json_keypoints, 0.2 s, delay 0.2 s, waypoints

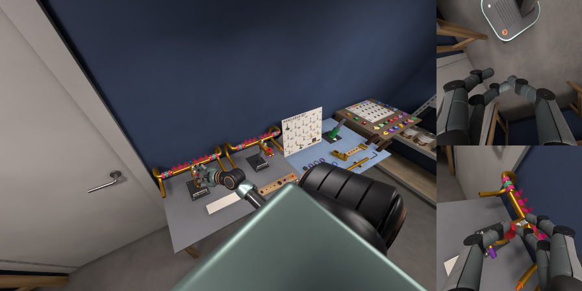R 485 -199 1054, 76 34 -56, 64 -55 54, 13, tips 0 -6 144, 12 34 147, -12 15 149. L 192 268 943, -2 -2 -100, -81 58 0, 8, tips 0 6 144, 12 -33 146, -12 -5 145. Base. Head -38 47. Camera 114 -49 1693, 54 -42 -73, -61 -79 0
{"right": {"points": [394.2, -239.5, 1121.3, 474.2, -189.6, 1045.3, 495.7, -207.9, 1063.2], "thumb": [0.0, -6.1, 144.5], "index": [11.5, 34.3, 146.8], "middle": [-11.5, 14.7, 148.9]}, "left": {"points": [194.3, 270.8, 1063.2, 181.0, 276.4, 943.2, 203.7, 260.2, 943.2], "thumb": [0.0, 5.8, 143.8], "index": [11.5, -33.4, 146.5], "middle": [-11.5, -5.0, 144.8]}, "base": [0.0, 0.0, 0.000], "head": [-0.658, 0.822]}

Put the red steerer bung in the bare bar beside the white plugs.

{"right": {"points": [392.9, -239.2, 1104.8, 476.9, -192.7, 1032.1, 489.9, -203.9, 1042.8], "thumb": [0.0, 0.2, 142.3], "middle": [-11.5, 5.9, 145.9]}, "left": {"points": [194.5, 269.9, 1063.3, 181.8, 275.6, 943.3, 203.8, 259.9, 943.3], "thumb": [0.0, 5.3, 143.6], "index": [11.5, -33.0, 146.4], "middle": [-11.5, -4.5, 144.6]}, "base": [0.1, 0.1, 0.000], "head": [-0.654, 0.822]}
